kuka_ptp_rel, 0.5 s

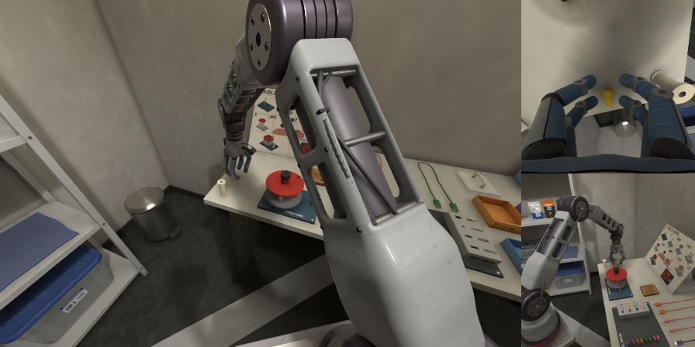R joints -15 42 85 0 52 -119, 923 161 47, 0 0 -100, -70 72 0, 32, tips 18 -24 146, 18 24 147, -18 24 146, -18 -24 146. Torso joints 331. Base. Head -10 39. Camera 321 175 514, 77 -14 -63, -17 -98 0

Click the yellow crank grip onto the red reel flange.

PTP_REL {A1 -0.11, A2 2.45, A3 0.03, A4 0.00, A5 -2.49, A6 0.11}
GRIP(32.8)
